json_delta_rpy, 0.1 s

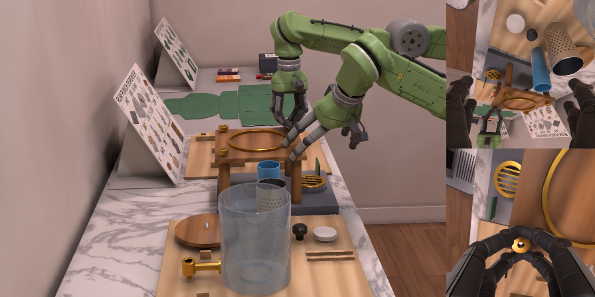R 605 -66 174, 0 0 -100, 91 42 0, 0, tips 19 -4 146, 18 3 145, -18 5 146, -18 -1 145. L 513 274 242, 33 -47 -82, 82 57 0, 126, tips 18 74 146, 18 -74 147, -18 -74 147, -18 74 146. Base. Camera 483 1518 697, 18 -92 -35, -98 -17 -4

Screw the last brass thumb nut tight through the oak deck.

{"right": {"rotation": {"roll": 0.2, "pitch": 0.0, "yaw": -12.5}}}
